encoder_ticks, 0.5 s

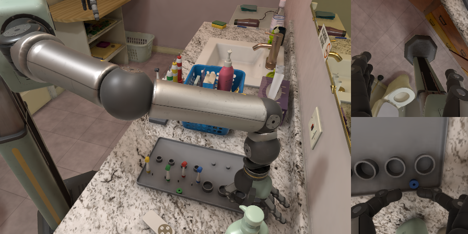R joints 99 66 -121 55 -72 14 124, 501 -667 31, 2 -3 -100, 73 -68 4, 23, tips 0 -21 129, 23 103 129, 0 19 130, -23 95 135. L joints 159 49 -107 140 -80 55 -91, 300 205 346, 0 0 -100, 0 -100 0, 126, tips 0 76 145, 23 -74 147, 0 -74 147, -23 -74 147. Torso joints 762. Base. Camera 161 -924 670, 32 70 -64, 91 -42 0
3179,2797,670,2674,1234,2210,3455,23,0,-21,129,23,103,129,0,19,130,-23,95,135,3854,2610,827,3643,1143,2679,1014,126,0,76,145,23,-74,147,0,-74,147,-23,-74,147,762,0,0,2048

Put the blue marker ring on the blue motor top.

3131,2777,674,2634,1276,2231,3448,13,0,-16,129,23,103,129,0,14,130,-23,102,129,3855,2610,827,3644,1143,2680,1014,126,0,76,145,23,-74,147,0,-74,147,-23,-74,147,762,0,0,2048
